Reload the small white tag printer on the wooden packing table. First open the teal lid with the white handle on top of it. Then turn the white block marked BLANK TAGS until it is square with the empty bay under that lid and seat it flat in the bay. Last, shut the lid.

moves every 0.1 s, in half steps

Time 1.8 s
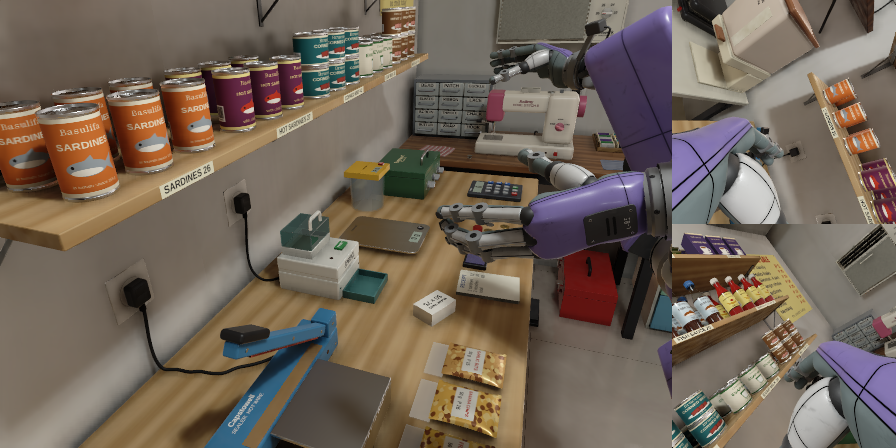C525 R574529483408522533529478593096t515488623i521606624m504606625r487607622e673550475 L535542362453506588581463546096t515512623i521394624m504394625r487393622e590552263

hold
Lt507496501i500497499m500499500
Lt537474501i501491496m500491499r500496499
Lt557443487i503475486m500478495r499487495
Lt548419466i505470479m500462483r497472485
Lt508415454i504474478m500466480r496470480
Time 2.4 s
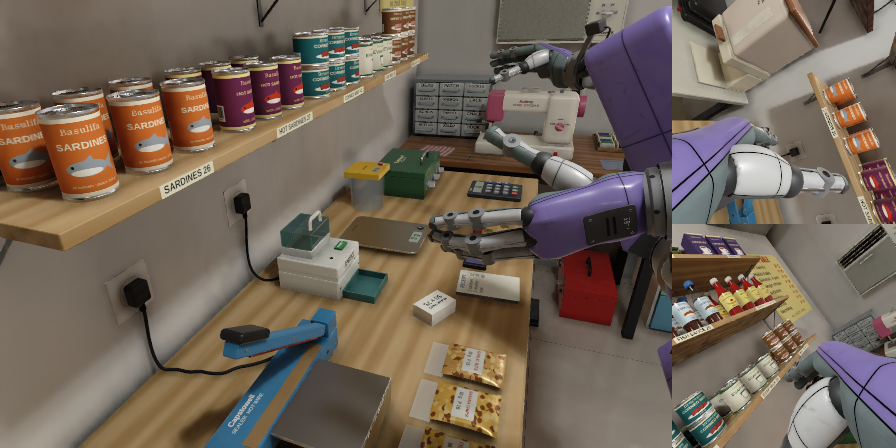C525 R574529483408523533529478593096t515488623i521606624m504606625r487607622e673550475 L535542362453506588581463546072t575457611i524372612m504368619r486377615e590552263

Lt484442465i503485485m501480484
Lt480471483i501495495m501492492r498491492
Lt489491496i501497497m500499499
Lt496504507i501506506m500524517r500512510
Lt491511513i502517513m500582518r503561522
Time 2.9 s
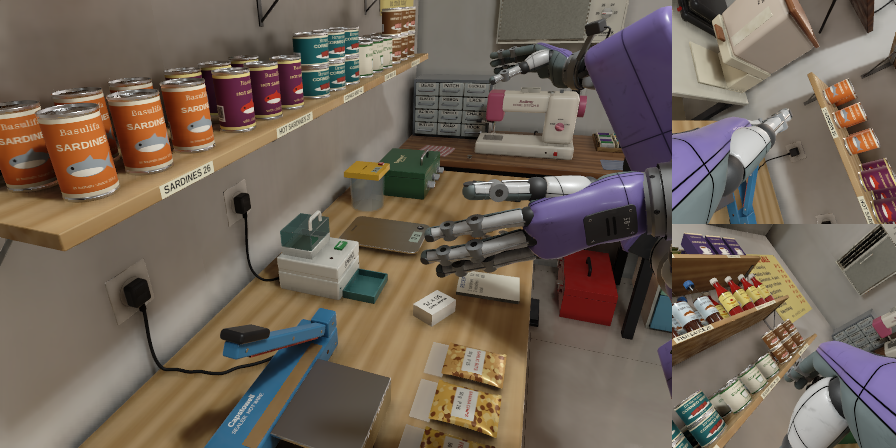C525 R574529483408523533529478593096t515488623i521606624m504606625r487607622e673550475 L535542362453506588581463546027t559400579i527361603m504355610r483360603e590552263

Lt484517515i502524517m501605477r506598492
Lt476515510i502514509m501575440r506584449
Lt484511504i501512506r503539441
Lt493506501i500508503
Lt498503501
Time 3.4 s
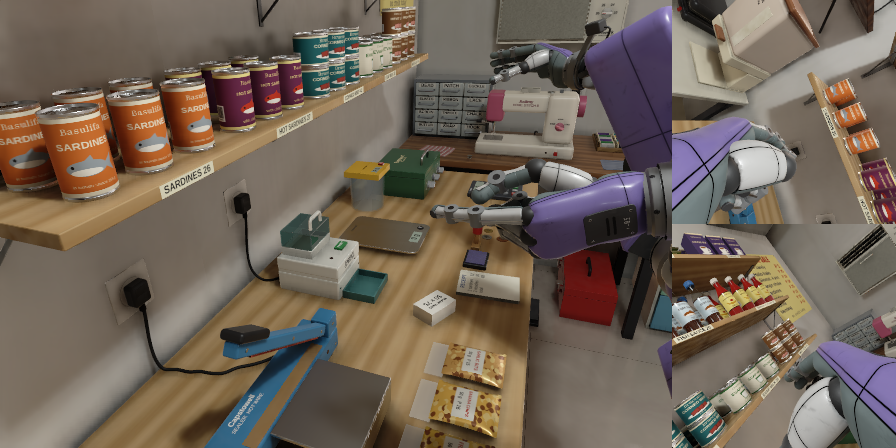C525 R574529483408523533529478593096t515488623i521606624m504606625r487607622e673550475 L535542362453506588581463546000t534420594i529388621m505460565r490463562e590552263

Lt499502501r500499497
Rm500498500
Ri498500500m500481499r500489501 Lr500500499
Ri496500500m500456485r500458494
Ri495500500m502446462r502437467
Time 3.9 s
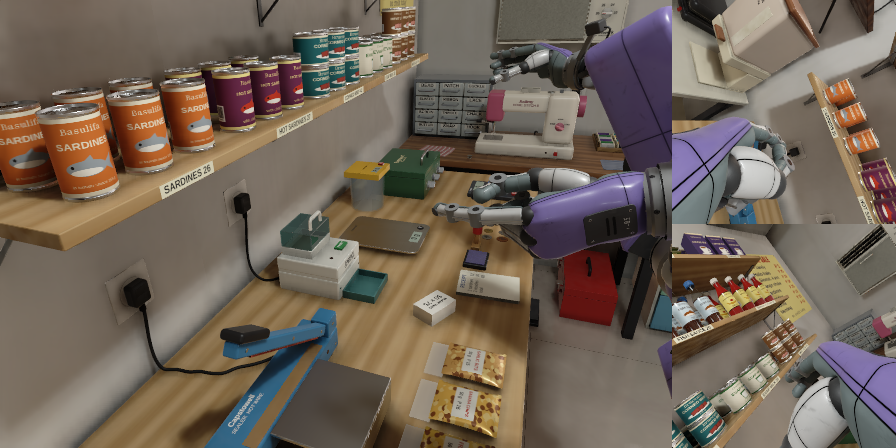C525 R574529483408523533529478593091t515488623i519605624m504582622r487588622e673550475 L535542362453506588581463546000t533422595i529390621m505460564r490462559e590552263

Rm502461457r503452448
Ri498500500m502484471r502481459
Rr501497481
Rm500499494r500499493
Ri500499500m500500495r500500495
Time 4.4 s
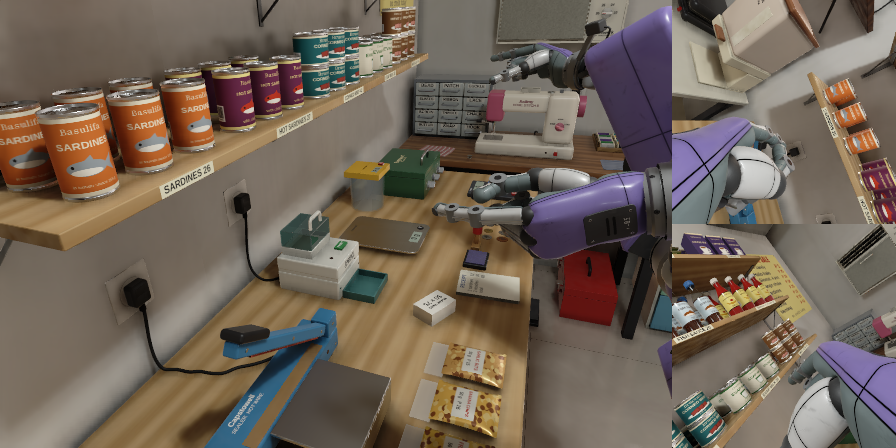C525 R574529483408523533529478593072t515488623i515605624m506543578r490539569e673550475 L535542362453506588581463546000t533422595i529390621m505460564r490462559e590552263

R500504504500498500500t500506502i500494502 L498500496500504500500
R497508508500496498500t500511501i500489501 L493500489498508498500
R492516515502492496500t500511501i500485501 L488502483496518498500
R488524523505488494500t500511500i500489500 L482504474494528499500
R483536531505486490500t500511500i500490500 L478510474494532501500
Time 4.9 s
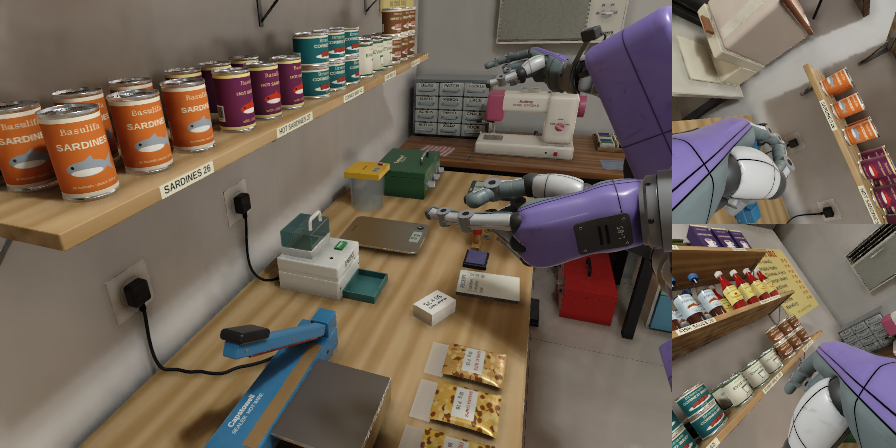C525 R572533486407524528523476594050t515501625i515589626m506543574r490540566e673556480 L533543359465508593586463536000t533422595i529390621m505460564r490462559e581564258

R480544536507482489500t500511500i500489500 L480516480492536501500
R476546538509480489500t500511500i500489500 L483520490491536505500
R472550538509480489500t500510500i500489500 L486524499491536509500
R469552533511480489500t500510500i500488500 L487532507489534513500
R467552527511480489500t500509500i500494500 L491536515489532515500
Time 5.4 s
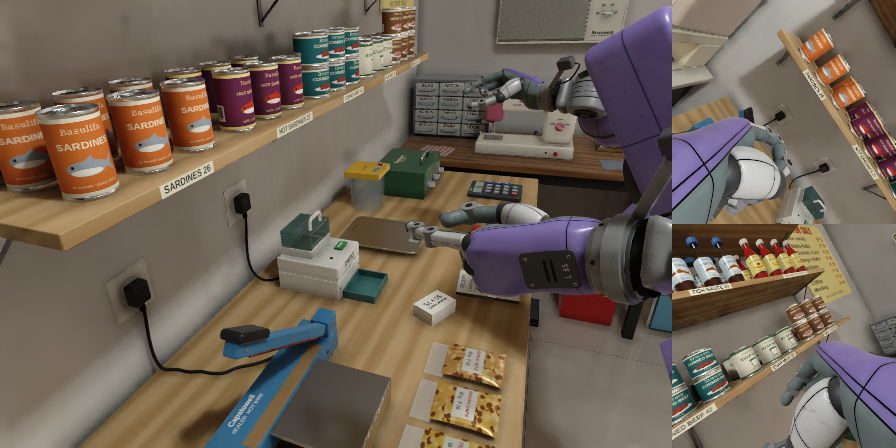C525 R565546495407533514502467594025t515518625i515572626m506543574r490540566e666582491 L530549357497516599595471508000t533422595i529390621m505460564r490462559e563590261

R463554525511482489500t500509500i500495500 L496540526490532519500
R462554520513482489500t500503499i500493499 L497546532490530521500
R458552516513482489500t501512497i502483496m500500498r500500497 L498550540488528523500
R456552514515482489500t500501500i500499500m500500501r500500499 L501552548486526525500
R455550510515484489500t500508498i500495498m500500499r500500499 L503552555486524525500
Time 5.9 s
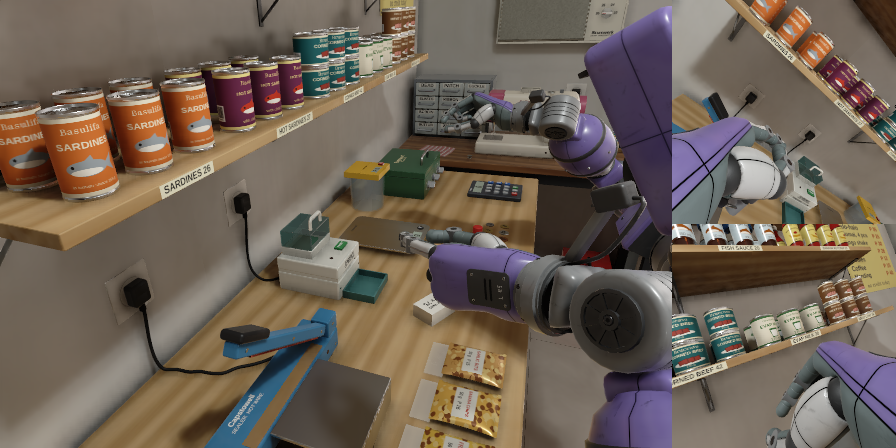C525 R554561500409542502482456588006t516530623i517558624m506543573r490540564e657603493 L530563366520528594598490482000t533422595i529390621m505460564r490462559e557601265

R451552505515484487500t499497501i498508501m500500501r500500502 L502556560485522527500e487492507
R447550503517484488500i499506501 L500558562485520529500e467508525
R446546499517486488500r500500501 L502558566485520529500
R444546495517486488500 L503560573483518529500
R444542493517488490500 L501560574481516528500
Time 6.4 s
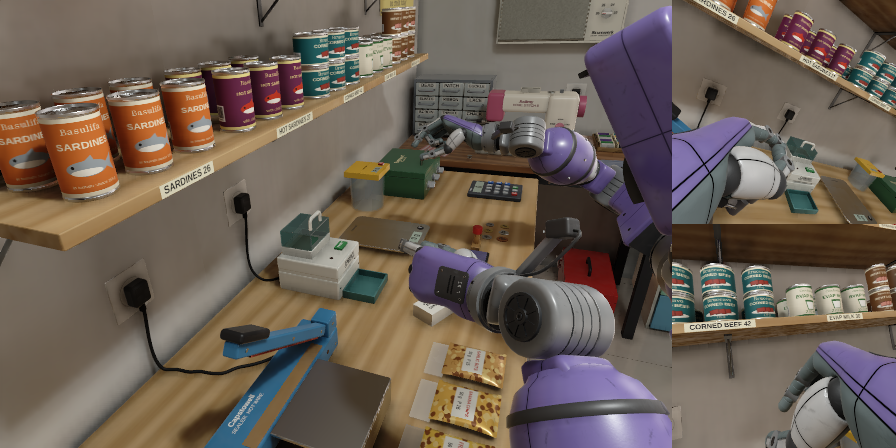C525 R542573500414552497466447577012t515527624i515565625m506543574r490540566e654602494 L531577382528546584593509465000t533422595i529390621m505460564r490462559e547605274

R441542490517488488500 L500564580481516530500
R439538486517488488500 L499562578481514528500
R439536482517490488500 L498562580479512530500
R438532480519492488500 L496562580479512530500
R436530478519492488500 L494562582479512528500
